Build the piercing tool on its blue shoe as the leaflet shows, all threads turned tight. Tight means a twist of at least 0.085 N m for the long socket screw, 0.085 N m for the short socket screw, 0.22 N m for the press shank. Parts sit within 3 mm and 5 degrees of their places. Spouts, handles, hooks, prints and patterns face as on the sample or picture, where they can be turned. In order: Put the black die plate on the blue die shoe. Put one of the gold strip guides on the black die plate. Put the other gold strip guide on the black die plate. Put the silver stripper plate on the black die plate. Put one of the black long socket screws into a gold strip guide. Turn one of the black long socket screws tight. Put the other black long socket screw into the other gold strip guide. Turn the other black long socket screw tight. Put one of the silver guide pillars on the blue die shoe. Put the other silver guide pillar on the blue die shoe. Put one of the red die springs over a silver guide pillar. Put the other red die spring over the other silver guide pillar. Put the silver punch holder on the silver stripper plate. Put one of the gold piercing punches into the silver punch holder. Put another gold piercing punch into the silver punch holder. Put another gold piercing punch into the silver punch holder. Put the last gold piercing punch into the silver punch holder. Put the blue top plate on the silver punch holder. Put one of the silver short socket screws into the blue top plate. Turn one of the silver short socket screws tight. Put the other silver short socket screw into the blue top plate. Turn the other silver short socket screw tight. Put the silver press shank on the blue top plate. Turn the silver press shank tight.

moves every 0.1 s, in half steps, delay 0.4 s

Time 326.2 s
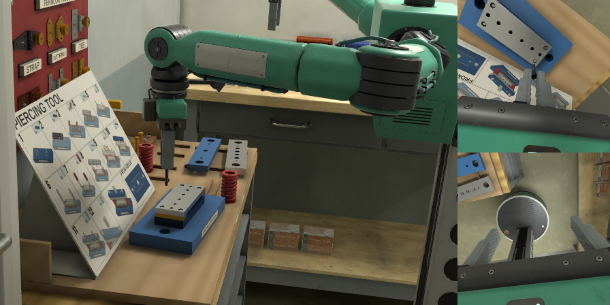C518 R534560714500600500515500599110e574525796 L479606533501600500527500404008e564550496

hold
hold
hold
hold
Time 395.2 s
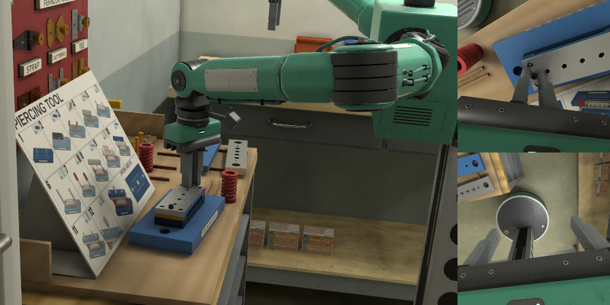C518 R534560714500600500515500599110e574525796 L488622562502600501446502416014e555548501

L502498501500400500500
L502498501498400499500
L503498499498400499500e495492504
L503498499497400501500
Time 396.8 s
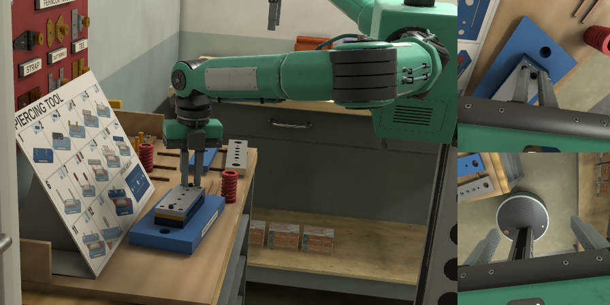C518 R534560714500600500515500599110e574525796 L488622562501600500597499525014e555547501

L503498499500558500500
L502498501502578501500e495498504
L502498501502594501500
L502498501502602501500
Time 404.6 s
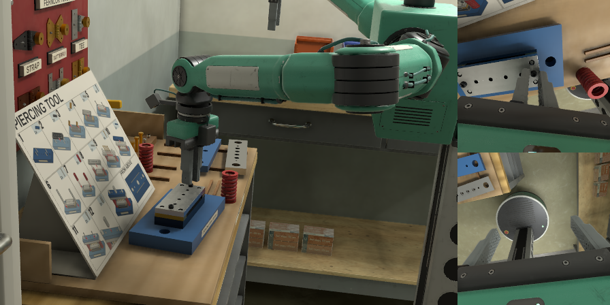C518 R534560714500600500515500599110e574525796 L487618563500600501556499583014e555548501

L449476586505486511504e435472553
L446478587507486512500
L444478585507486512506
L442476582505486513500
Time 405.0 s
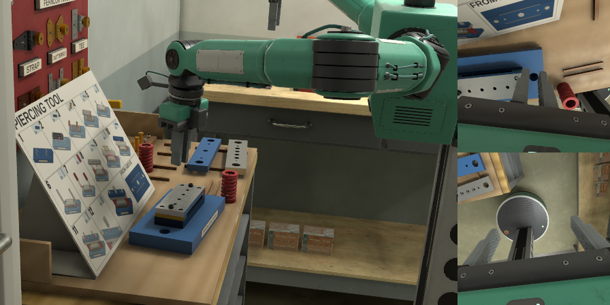C518 R534560714500600500515500599110e574525796 L478613577494600504549500587020e542543509

L436474577505484513504
L428472570505484513500e447482568
L424470562505484513500e452482567
L421468555503484514500e456486569
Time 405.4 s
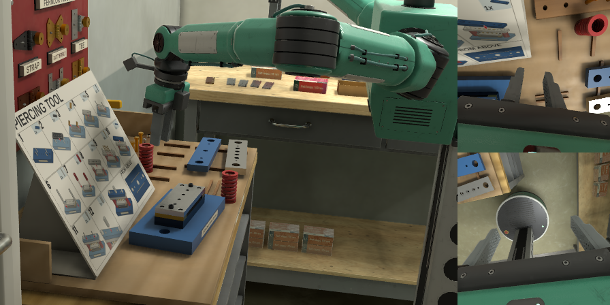C518 R534560715500600500515500599110e574525796 L465608596485599507539499592030e529538522

L416470552503484514500e456494572
L416472552504486512500e458496576
L421478548502488511500e462496578
L434486540502490508500
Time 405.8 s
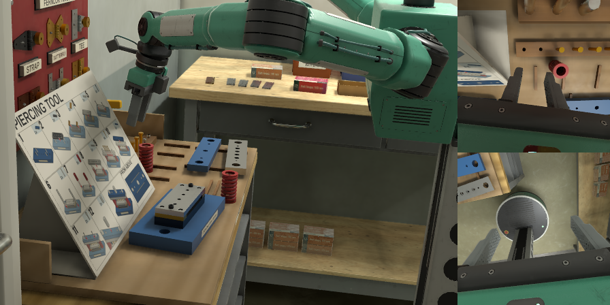C518 R534560715500600500515500599110e574525796 L448602611475597508527499596034e518534537

L450494531502490508500
L469504517
L488512507499496504500
L497510501501498503500
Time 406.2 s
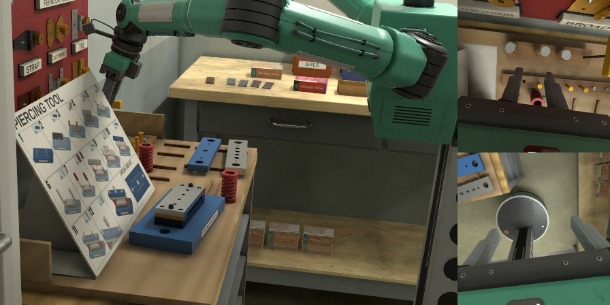C518 R534560715500600500515500599110e574525796 L430597623467594506517500599034e510533552

L501502498
hold
hold
hold
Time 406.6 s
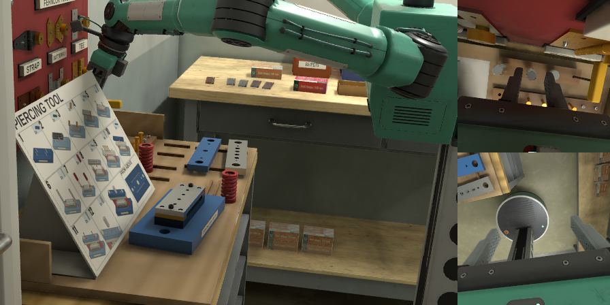C518 R534560715500600500515500599110e574525796 L424599627463593505512500599034e508535557

hold
hold
L502498497
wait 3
L503512499
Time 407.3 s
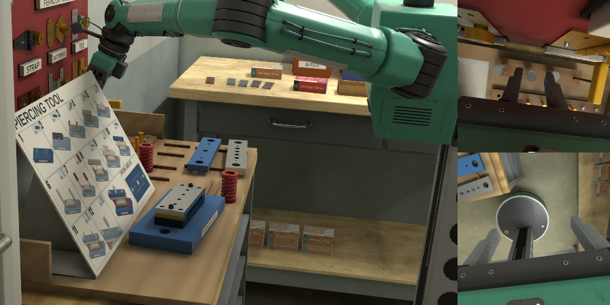C518 R534560715500600500515500599110e574525796 L424599626463593505513499599034e508535556

L503526499
L501542498
L501548498
L501540498
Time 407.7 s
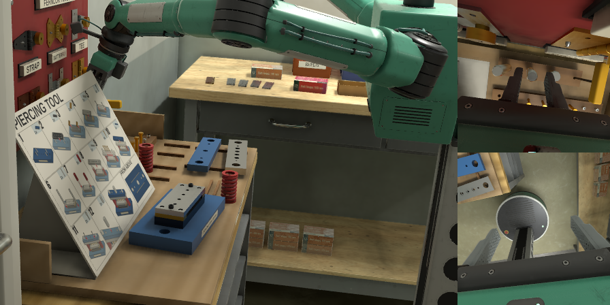C518 R534560715500600500515500599110e574525796 L424600626463593505513499599034e508535556

L503524499
L503510499
hold
hold
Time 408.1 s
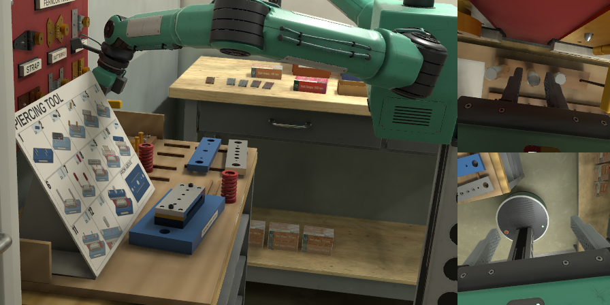C518 R534560715500600500515500599110e574525796 L424610626463593505513500599034e507540557

L503498499500500500466
hold
hold
hold
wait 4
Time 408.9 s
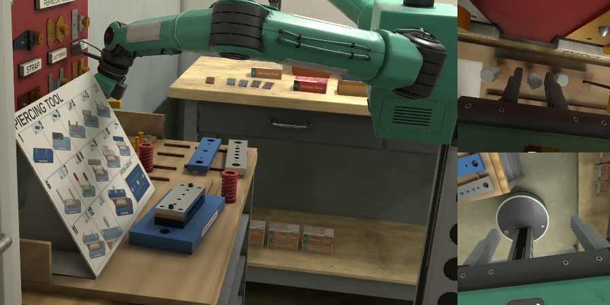C518 R534560715500600500515500599110e574525796 L424612626463593505513500599034e507541557

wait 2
L503488499
L503476499
L503454499
L506438499500498500500
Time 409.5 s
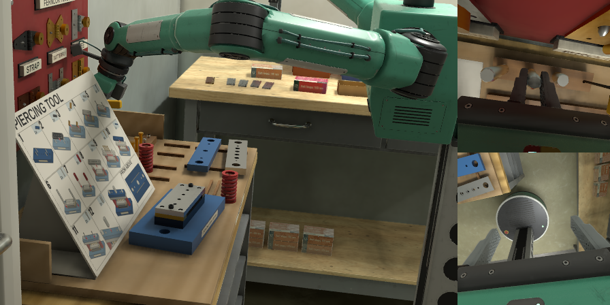C518 R534560715500600500515500599110e574525796 L424612626463593505513500599019e507541557

L519424496499486502500
L538422490499474502500e515448496
L555422477500468500500
L567428461500468500500
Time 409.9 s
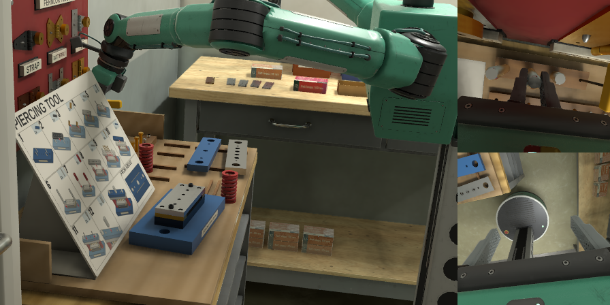C518 R534560715500600500515500599110e574525796 L424604626463593505512500599019e508537556

L574438444500470500500
L573450431500472500500
L568458421500472500500
L564466413500472500500
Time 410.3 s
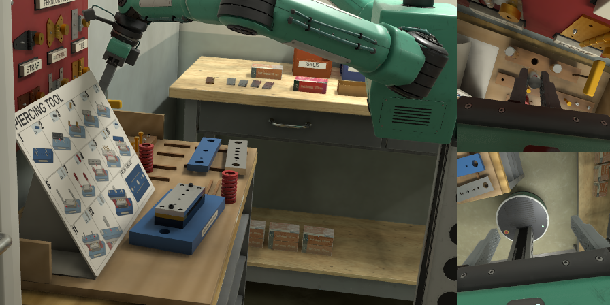C518 R534560715500600500515500599110e574525796 L435587621463593496490500600019e513526551

L560474408501472498500e551494433
L557480406501472498500e552498434
L554486403500474500500e554508435
L549492400500476500500e554520435
